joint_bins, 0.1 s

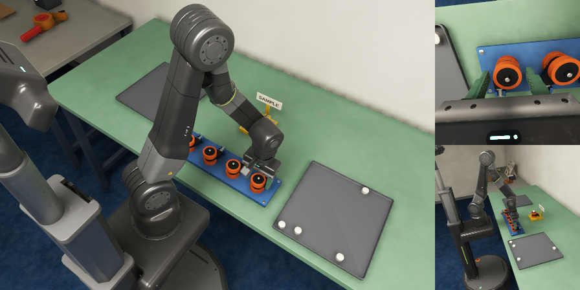R joints 25 31 115 0 34 -24, 341 -201 64, 0 0 -100, 2 100 0, 66. Torso joints 498. Base. Camera -233 -420 982, 52 35 -78, 57 -82 1

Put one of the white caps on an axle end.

129 123 127 128 134 127 152 128 128 128 128
